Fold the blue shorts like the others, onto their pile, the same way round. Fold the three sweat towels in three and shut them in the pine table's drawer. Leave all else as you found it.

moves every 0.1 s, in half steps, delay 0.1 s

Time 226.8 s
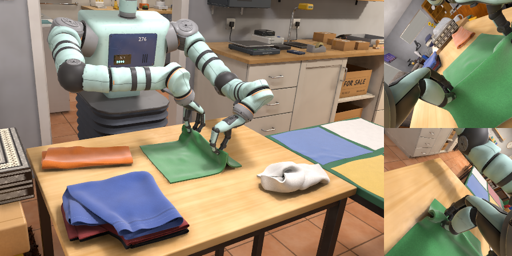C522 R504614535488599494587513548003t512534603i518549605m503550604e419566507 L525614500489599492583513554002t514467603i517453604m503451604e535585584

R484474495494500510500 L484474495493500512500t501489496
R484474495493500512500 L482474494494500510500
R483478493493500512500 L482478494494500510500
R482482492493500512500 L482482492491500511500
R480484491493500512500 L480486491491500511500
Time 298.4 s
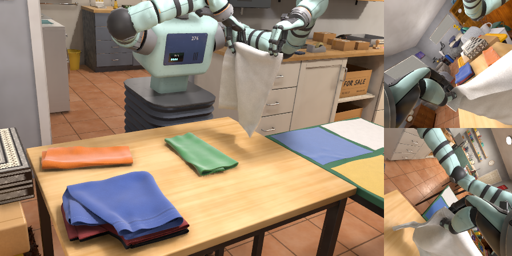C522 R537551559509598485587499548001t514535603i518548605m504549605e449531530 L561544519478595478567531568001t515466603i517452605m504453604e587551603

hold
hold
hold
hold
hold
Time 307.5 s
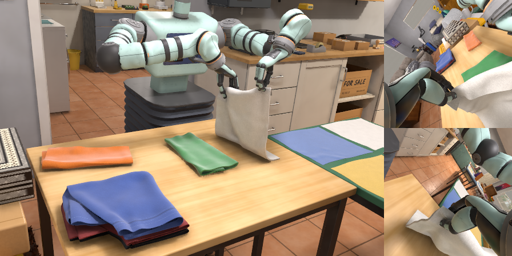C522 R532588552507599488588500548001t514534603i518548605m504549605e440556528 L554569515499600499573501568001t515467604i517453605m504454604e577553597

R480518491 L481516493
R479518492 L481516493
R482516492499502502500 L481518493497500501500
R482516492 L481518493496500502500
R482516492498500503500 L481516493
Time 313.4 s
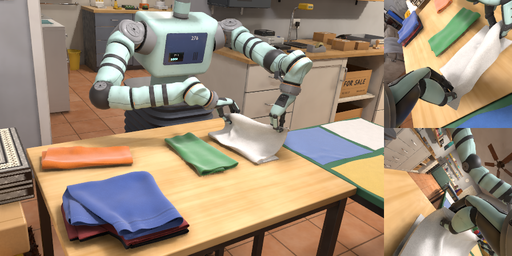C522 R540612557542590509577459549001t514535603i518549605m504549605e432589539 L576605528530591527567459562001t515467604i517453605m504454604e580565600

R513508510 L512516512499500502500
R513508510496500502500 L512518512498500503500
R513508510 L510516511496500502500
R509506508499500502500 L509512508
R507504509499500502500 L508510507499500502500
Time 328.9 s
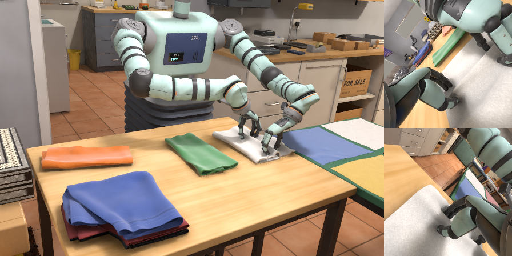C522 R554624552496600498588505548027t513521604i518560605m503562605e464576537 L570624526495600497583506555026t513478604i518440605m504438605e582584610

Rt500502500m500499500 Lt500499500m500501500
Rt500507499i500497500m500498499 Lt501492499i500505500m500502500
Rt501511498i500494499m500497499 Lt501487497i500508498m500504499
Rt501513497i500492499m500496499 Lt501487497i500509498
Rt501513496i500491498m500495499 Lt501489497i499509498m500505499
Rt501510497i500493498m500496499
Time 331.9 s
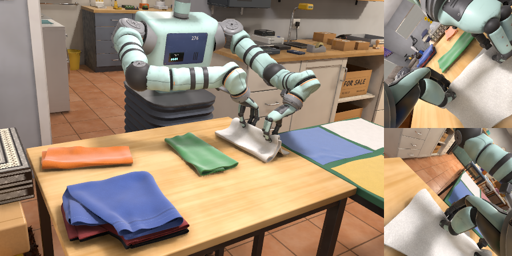C522 R551612550496600498588504548006t514533602i517552604m504553604e461570534 L568611525496600497583505555005t514466602i518449605m503448604e584580608

R482464492501498498500 L483464493
R482466492 L481466493501500498500i499511496
R480468491501500498500 L479468492
R478470490501500498500 L477468491501500498500
R475472488501500498500 L476472490501500498500
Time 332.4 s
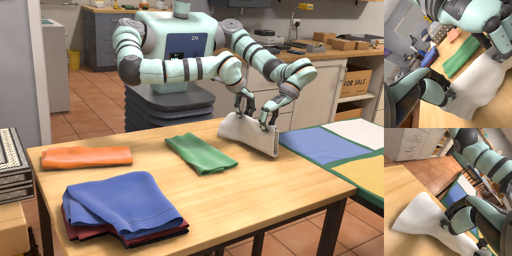C522 R546603547498600498588503548006t514533602i517552604m504553604e456565531 L563603522498600498583503555005t514466603i518449605m503449604e582574605

R476474490502500497500 L476474490502500497500
R477478489 L478478490
R480484491 L482482492
R487488495 L484486495
hold
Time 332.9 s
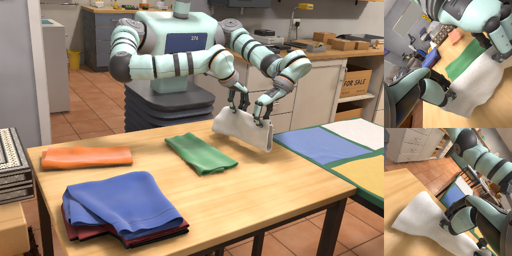C522 R541598544500600499588500548006t514534602i517552604m504553604e450563530 L558598518499600500583501555005t514466603i518449605m503449604e578569601

R499496502501500498500
hold
R498498503500500500500
L498496503501500498500
hold
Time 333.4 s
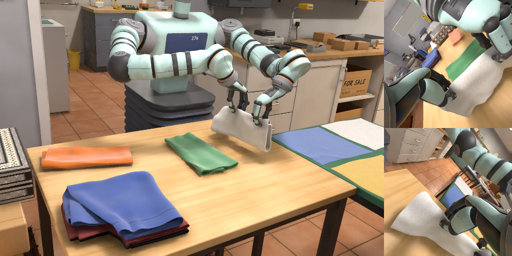C522 R540597544500600500588500548006t514534602i517552604m504553604e449563530 L557597518499600500583501555005t514466603i518449605m503449604e578569600

Lt500488495
hold
hold
hold
hold
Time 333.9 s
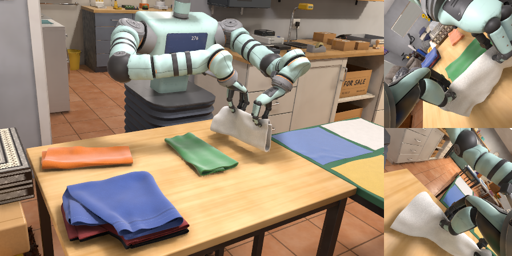C522 R540597544500600500588500548006t514534602i517552604m504553604e449562530 L557597518500600500583500555005t514466603i518449605m503449604e578569600

hold
hold
hold
hold
R497498501498500503500 L497498501496500502500
R494500499496500507500 L496500500494500506500
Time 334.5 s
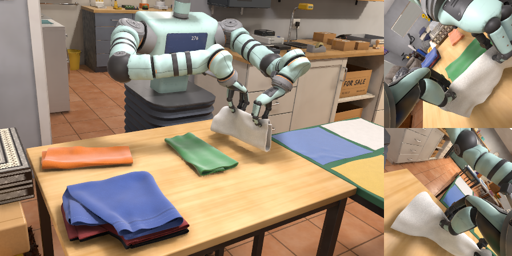C522 R540597544500600500588500548006t514534602i517552604m504553604e449563530 L557597518500600500583500555005t514466603i518449605m503449604e578569600

R492502498494500510500 L491502499494500510500
R490502497493500512500 L489504498492500514500m500504498
R490504497492500514500 L489506498490500513500
R492506498493500517500 L491506499490500513500
R494506499493500517500m500496499 L493506500491500516500m501504499
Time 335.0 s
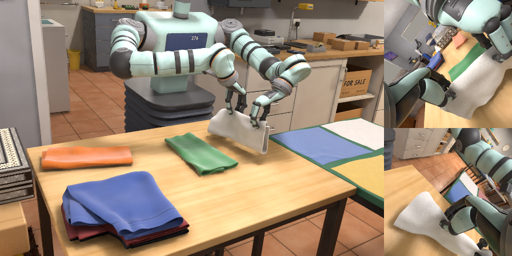C522 R538599542491599494587511548006t514533602i517552604m504553604e450559529 L555599517491599493583511555005t514466602i518449605m503449604e578573601

R496506500492500514500 L496508502491500516500
R499508502492500514500 L498508503490500513500
R501510503492500514500t500511496i500491497 L500508504490500513500
R501510503492500514500 L501510503492500514500
R500512504492500514500 L501514503492500514500
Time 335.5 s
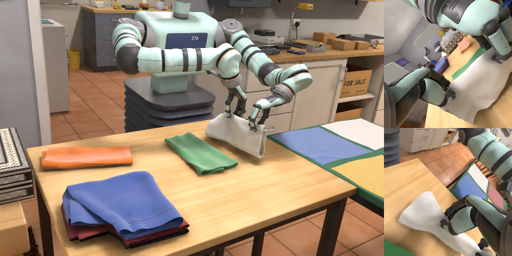C522 R537602541477596487584526546006t514533603i517551604m504552604e456556530 L554601516478596485580527553004t514466602i518449605m504448605e578579604

R501512503492500514500 L500514504490500513500
R502514504492500514500 L503516506490500513500
R508518507492500514500 L509518508490500513500
R516522512493500512500 L513522513492500514500
R522524518494500510500 L522524518494500510500
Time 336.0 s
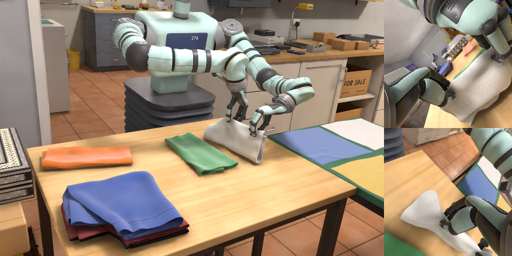C522 R537606542464591480580541544006t514533603i518551604m504552604e463554531 L554606516466591477576541550004t514465602i518449605m504448605e577585607

R527522521494500510500 L528524519493500508500
R528520519494500506500 L527520521496500507500
R525516517496500502500 L524514519497500505500t500489496
R517510515499500502500 L518510513
R510504511499500502500 L511506509499500502500
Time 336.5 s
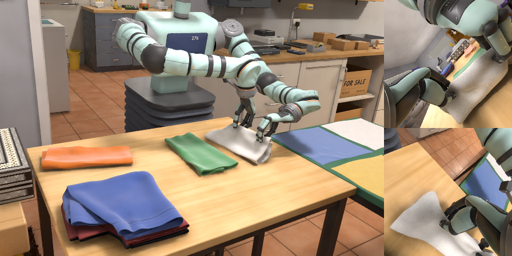C522 R544613546457587476577549542006t514533603i518551604m504552604e474556536 L561613521459587472572549548004t514465602i518449605m504448605e579590612

R506500506 L505502508
L500498504
hold
hold
hold
R502498504 L503496506
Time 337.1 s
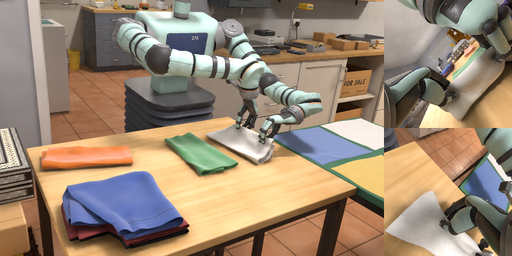C522 R546614547456587476576550541006t514533603i518551604m504552604e477556537 L563614522458586472572550548004t514465602i518448605m504448605e580591613

R508500507499500502500 L508498510
R515502511 L515502511499500502500
R517504515 L518502513
R519504516497500501500 L519502516499500502500
R518504513 L519504516497500501500
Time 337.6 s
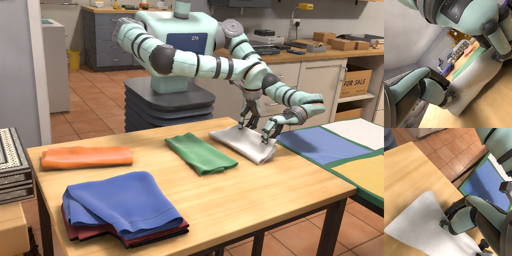C522 R549615549455586476576551541006t514533603i518551604m504552604e480557539 L566615523458586472572551548004t514465602i518448605m504448605e581591614

R516506512499500502500 L517506515
R518508513 L516508512499500502500
R516510512499500502500 L516510512498500503500
R516510512 L515510514
R515508511 L513508513
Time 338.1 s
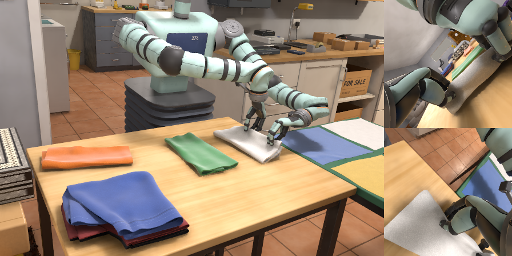C522 R555618552454585475575553541006t514533603i518551604m504552604e487558544 L572618527456585470571553547004t514465602i518448605m504448605e582592616

R512506512 L513504510
R508504510m500496498 L509502508
R506502506 L505502508
L501500505
hold
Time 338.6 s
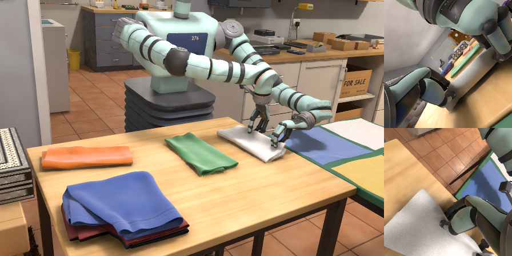C522 R558620554454585475575553541006t514533603i518551604m504552604e490560547 L575620529456585470570553547004t514465602i518448605m504448605e583592617

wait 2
Rm500496499
hold
L495494501
R496496500i499491497
hold
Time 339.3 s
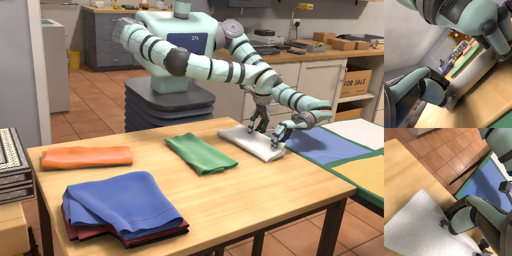C522 R558620554454585475575553541006t514533603i518551604m504552605e490560547 L575620529456585470571553547004t514465602i518448605m504448605e584592617

hold
Rt500512495
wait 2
Rt500508497i500493498m500497499 Lt500491497
Rt500505499i500495499m500498500 L496496502501500498500t499498500i500507498m500503499
Rt500504499m500498499 Lt499508502i500499500m500498500
Rt499499500i500498500m500500499 L499496502t499511502i500497500m500497500
R498496503501500498500t499492501i501504500m500504500 Lt499512502i500495500m500495500
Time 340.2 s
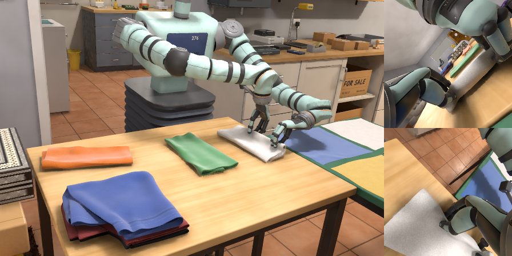C522 R558620554454585475575553541007t514532603i517552605m503552605e490560547 L575620529457585470571553547009t513469604i518448605m504447605e584592617

Rt499489501i501506500m500506500 Lt499512501i500494500m500495500
Rt500490501m500504501 Lt500505500i500496500m500497500
Rt500491500i500507500m500506500 L496496502501500498500t500504500i500495500m500496500
Rt500495500i500504500m500503500 Li500497500
Rt500494500i500506500m500506500 L498494503t500505500i500495500m500494500
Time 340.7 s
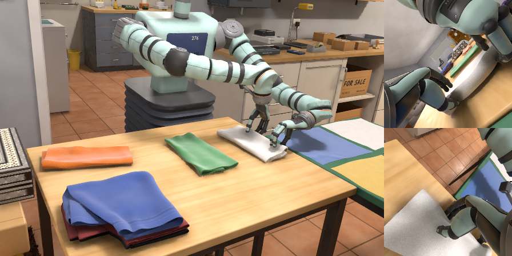C522 R558620554454585475575552541027t513519604i518559605m503559605e490560547 L575620529457585471571552547028t513481605i518440605m504441605e584592617

hold
R497496501499500497500
Lm500499500
R497498501500500500500
hold
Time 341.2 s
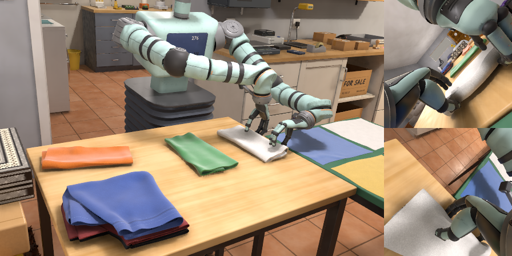C522 R558620554455586475576551541037t513515604i518564605m503564605e489560547 L575620529457585471571552547037t512485605i518436605m504436605e584592617

hold
hold
R506480506502500497500t500498500i500502500m500502500 L505482508502500497500t500502500i500498500m500499500
R513462510503500495500t500497500 L515464511503500495500m500498500
R512450512503502490500t500497500i500503500m500503500 L519450516504496493500t500503500i500497500m500497500
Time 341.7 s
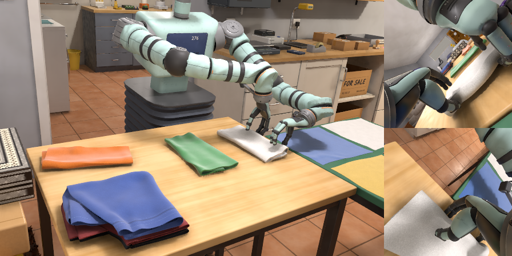C522 R560618555456587476576550541038t513514604i518565605m503565605e490560547 L577618530458586472572550548038t512486605i518435605m504435605e584592618

R507444509505504487500 L520442521507494492500
R494444503507510483500 L519442523507488492500i500498500
R478446498508514482500 L516446524507482492500
R465448496509516480500 L514450524506480494500
R457452494509516480500 L510452527506480494500
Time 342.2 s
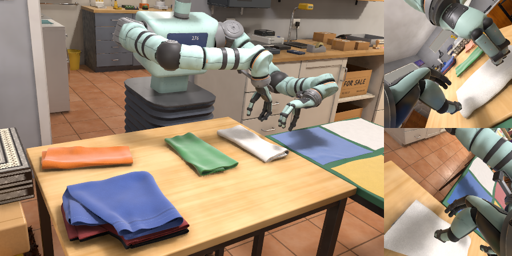C522 R559604556468593484586536537043t512512604i518567605m503567605e484554541 L583604535468591473569542559043t512488605i518433605m504433605e592591625

R454456492509516480500 L507456527507480492500
R451458492509516480500 L507460527507478492500
R449464491507518481500 L505464526505478496500
R451468489505520484500 L503466527506480497500
R449472488504520486500 L501470526506478497500
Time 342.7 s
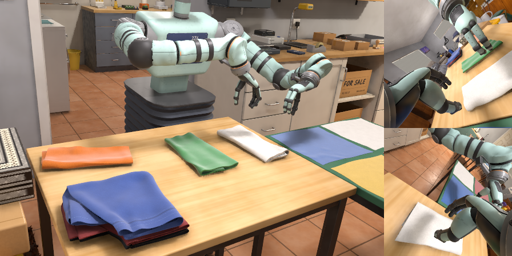C522 R547593554485599495596516524043t512512604i518567605m503567605e463552531 L585594542479594473558534574043t512488605i518433605m504433605e599590635

R446472489501522487500 L501470526505478499500
R441472486501524487500 L502472529505478499500
R437474484501524487500 L502474529506476497500
R434476482501522487500 L500474528506476497500
R431478480501522487500 L500476528505478499500
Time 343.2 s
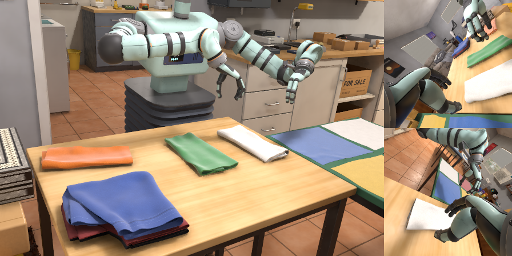C522 R532587550498600497600502503043t512512604i518567605m503567605e442549528 L586587550488596475540528587043t512488605i518433605m504433605e605587643

R427480478501522487500 L499478530505478499500
R425482477501522487500 L496482530506478497500
R427486478502522489500 L495484527506480497500
R433490479501520491500 L496488526505482499500
R446492485500514493500 L498492520503486499500
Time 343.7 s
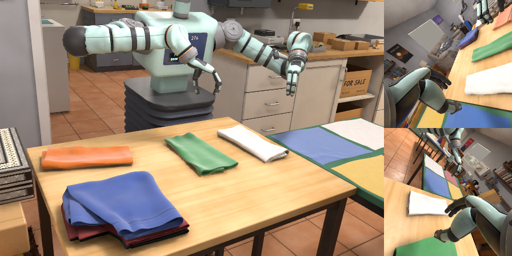C522 R513582543510599497598489482043t512512604i518567605m503567605e416546532 L586582557495597478522523595043t512488605i518433605m504433605e609582650

R462494489501510494500 L496494514503490499500
R480496495 L498496508503494499500
R494498499
hold
hold
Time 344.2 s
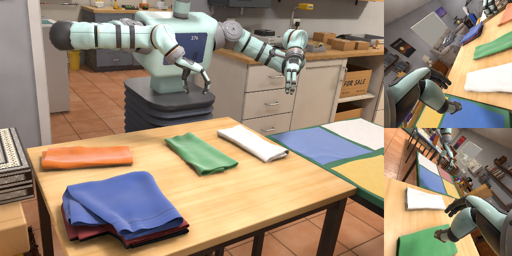C522 R506582541514599497596486476043t512512604i518567605m503567605e404543538 L586582559497598479515521597043t512488605i518433605m504433605e611580652

hold
L498496503
hold
R501498503 L501496503
hold
hold
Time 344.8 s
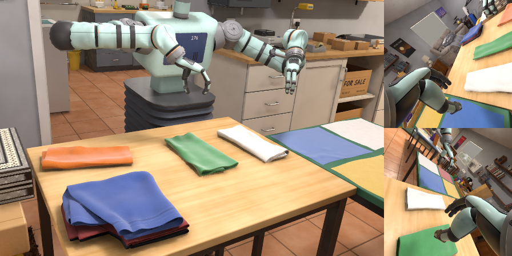C522 R506582541514599497596486476043t512512604i518567605m503567605e405543538 L586582560497598480516521597043t512488605i518433605m504433605e611580652

hold
B497500500
B488500500
L497496505 B476500500
B463501500
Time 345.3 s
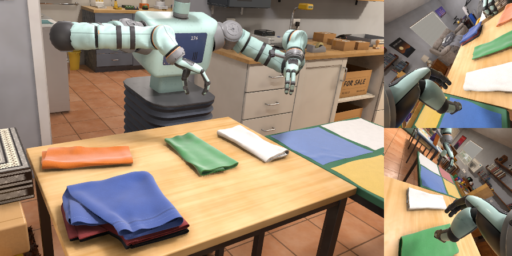C522 R505582543513599497596486476043t512512604i518567605m503567605e403543539 L585583561496598480516520597043t512488605i518433605m504433605e610579654

B452501500
B445501500
B440501500
B438501500
B439501500
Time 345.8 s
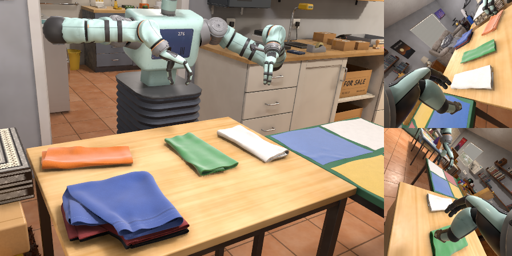C522 R490582569514599497596486476043t512512604i518567605m503567605e390543563 L570582588497598479516521597043t512488605i518433605m504433605e597579677

B442501500
B448501500
B457501500
B468501500
B481501500
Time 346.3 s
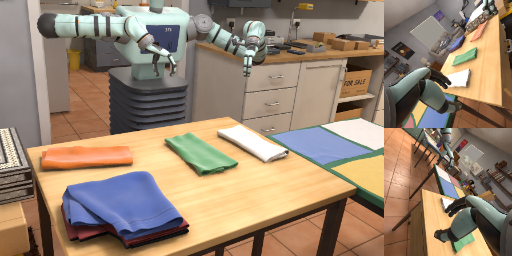C522 R476581594514599496596486476043t512512604i518567605m503567605e376544588 L556581613497598479516521596043t512488605i518433605m504433605e582580702

hold
hold
hold
hold
hold
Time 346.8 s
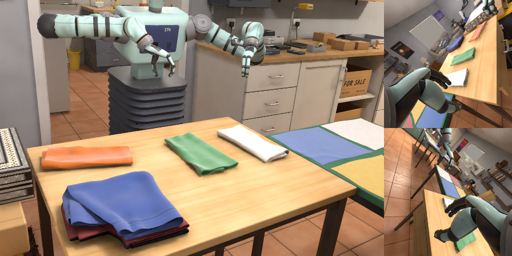C522 R476582595513599497596486476043t512512604i518567605m503567605e374544592 L555582614496598480516520597043t512488605i518433605m504433605e580580706

hold
hold
hold
hold
hold
